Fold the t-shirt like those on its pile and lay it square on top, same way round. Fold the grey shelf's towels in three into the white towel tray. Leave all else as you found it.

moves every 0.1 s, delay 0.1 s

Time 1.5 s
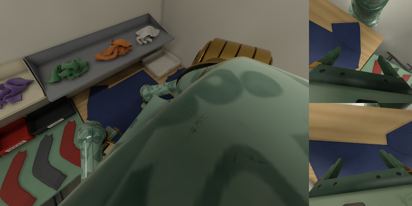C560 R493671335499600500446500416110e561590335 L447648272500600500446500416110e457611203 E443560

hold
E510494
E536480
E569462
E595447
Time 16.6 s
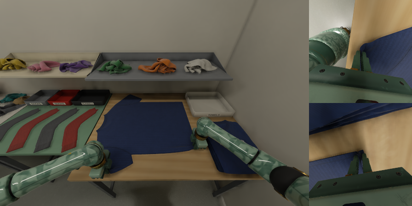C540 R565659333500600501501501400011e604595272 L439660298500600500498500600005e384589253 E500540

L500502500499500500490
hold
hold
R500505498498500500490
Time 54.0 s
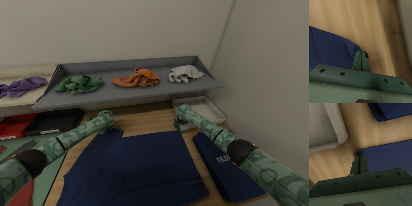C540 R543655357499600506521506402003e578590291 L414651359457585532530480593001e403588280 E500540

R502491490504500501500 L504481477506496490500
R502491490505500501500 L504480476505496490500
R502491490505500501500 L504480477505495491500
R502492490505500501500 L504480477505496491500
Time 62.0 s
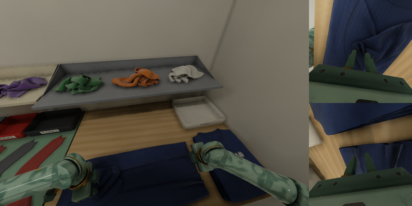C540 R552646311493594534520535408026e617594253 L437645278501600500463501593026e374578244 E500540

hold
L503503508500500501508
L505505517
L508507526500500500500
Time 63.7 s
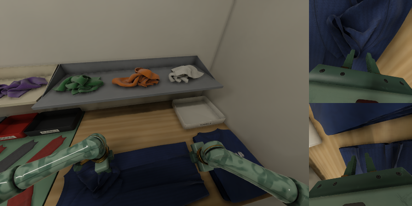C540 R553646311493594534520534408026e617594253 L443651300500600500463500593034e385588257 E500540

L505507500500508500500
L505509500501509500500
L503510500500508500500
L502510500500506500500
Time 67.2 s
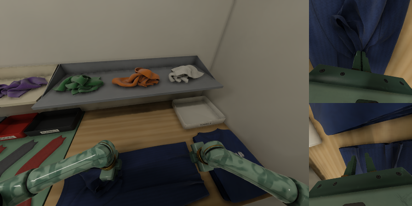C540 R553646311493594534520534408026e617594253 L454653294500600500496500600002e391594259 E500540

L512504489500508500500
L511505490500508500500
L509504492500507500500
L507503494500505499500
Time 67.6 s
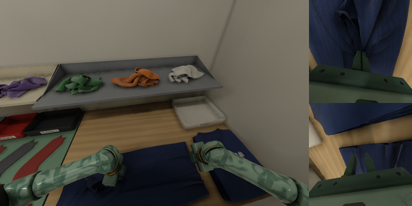C540 R553646311493594534520534408026e617594253 L458654290500600500506500600002e393596259 E500540

L503502497
hold
hold
L500500500
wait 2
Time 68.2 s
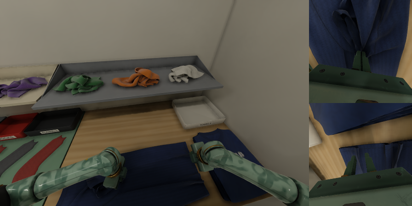C540 R553646311493594534520534408026e617594253 L460655288500600500510500599002e394597258 E500540

hold
L499500497
L497500495
L495500493
L494500491
L494501491
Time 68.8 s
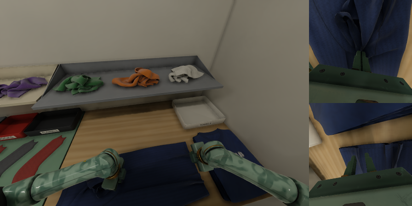C540 R553646311493594534520534408026e617594253 L459655287500600500510500599002e393597257 E500540

L494501491
L496500492
L497500495
hold
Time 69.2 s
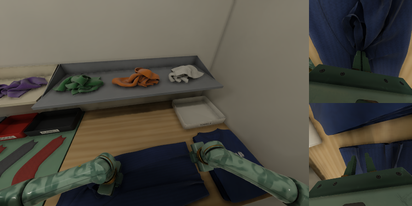C540 R553646311493594534520534408026e617594253 L457656283501600500510500599002e390596254 E500540

hold
hold
hold
L500494498500500501528
L501487497
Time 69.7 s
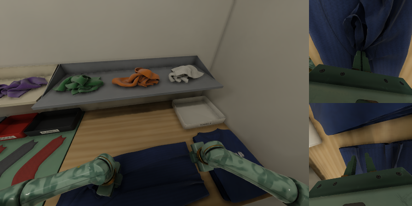C540 R553646311493594534520534408026e617594253 L456656282500600500510500599004e390595254 E500540

L502482498
L504480499
L507482500500499500500
L509487502500497500500
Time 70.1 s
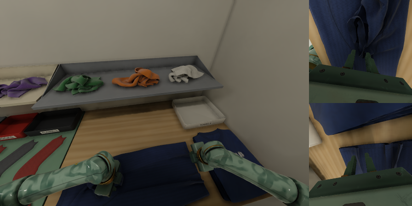C540 R553646311493594534520534408026e617594253 L457648282500600500510500599030e390594256 E500540

L512491504500496500500
L516492506500496500500
L520493508500496500500
L523494509500496500500
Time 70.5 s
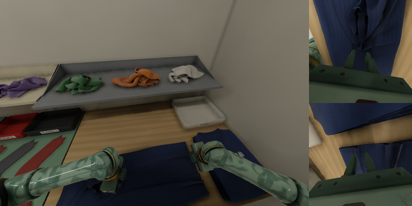C540 R553646311493594534520534408026e617594253 L463644284500600500505500600030e394595262 E500540

L526495510500495500500e525508517
L527497512500496500500
L523498510500497500500
L517499507500498499500
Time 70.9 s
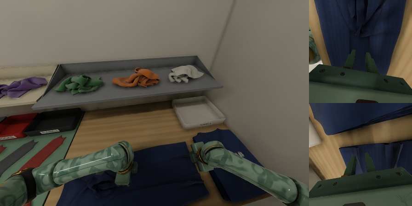C540 R553646311493594534520534408026e617594253 L474642289499600500498500600030e404598270 E500540

L509499504
hold
hold
hold
L495500498500496500496
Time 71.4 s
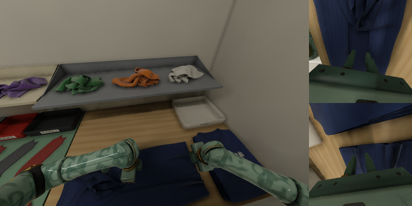C540 R553646311493594534520534408026e617594253 L478642290500600500497500600030e408598273 E500540

L490501496500491500500
L485502494500488500500
L482502494500486500500
L481502493500484500500
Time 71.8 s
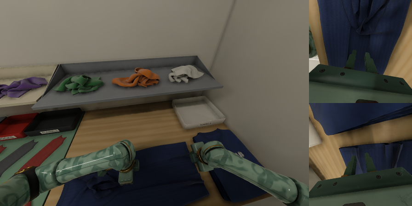C540 R553646311493594534520534408026e617594253 L474643289500600500486500599026e405598270 E500540

L481502493500484500500
L481502493500484500500e484498485
L481502493500484501500e485498484
L481502493499484500500
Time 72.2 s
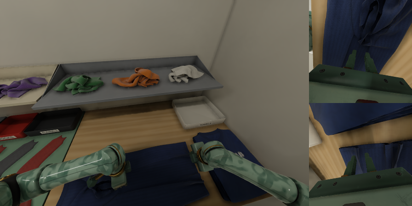C540 R553646311493594534520534408026e617594253 L466644286500600500463500593026e397596264 E500540

L481502493500484500500
L481503493500485500500
L481503493500485500500
L481502493500484500500
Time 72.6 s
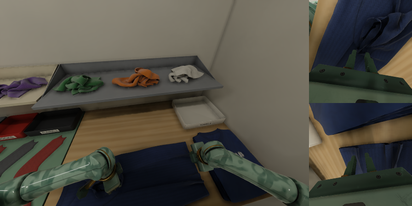C540 R553646311493594534520534408026e617594253 L457645283500600500442500582026e390594257 E500540

L481502493500484500500
L481502493499484500500
L481502493500484500500
L481502493500484500500
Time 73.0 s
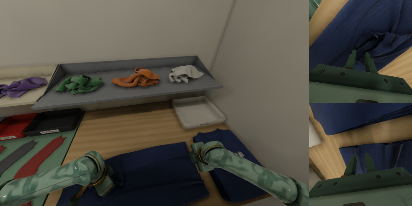C540 R553646311493594534520534408026e617594253 L449646280500600500425500566026e383589251 E500540

L481502493500485500500
L481502493500485500500
L481502493500485500500
L481502493500484500500
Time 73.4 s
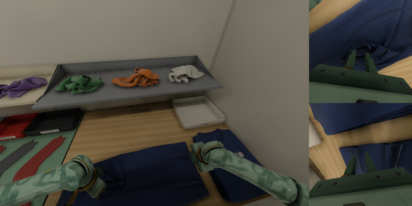C540 R553646311493594534520534408026e617594253 L441647277500600500411500547026e377583245 E500540

L482502493500485500500
L485502495500488501500
L490501496499491500500
L495500498
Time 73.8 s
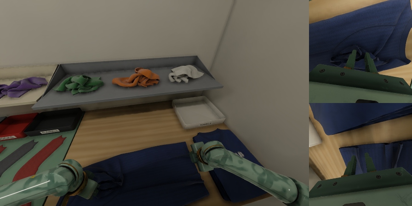C540 R553646311493594534520534408026e617594253 L434648274500600500404500527026e372576240 E500540

L498500499500499500500
hold
hold
L501500500500496500496
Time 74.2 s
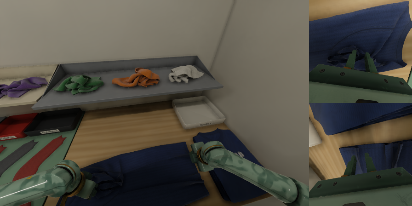C540 R553646311493594534520534408026e617594253 L432648274500600500403500523026e371575239 E500540

L502500500500492500500
L504501501500488500500
L504502501500486500500
L503503501500485500500
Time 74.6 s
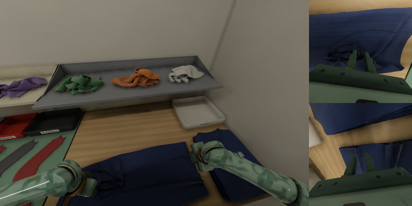C540 R553646311493594534520534408026e617594253 L434648274500600500400500509022e372576240 E500540

L503504500500484500500
L503505500500484500500
L503506500500485500500
L502507500500485500500
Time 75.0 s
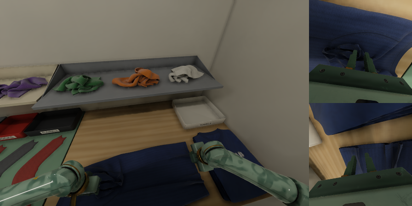C540 R553646311493594534520534408026e617594253 L435650274500600500401500486022e373579239 E500540

L502508500500486500500
L502510500500490500500
L501512500500494500500
L500511500500497500500
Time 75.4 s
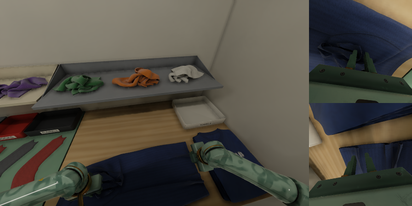C540 R553646311493594534520534408026e617594253 L435654274500600500405500469022e375582239 E500540

L500508500500498500500
hold
hold
L500500500
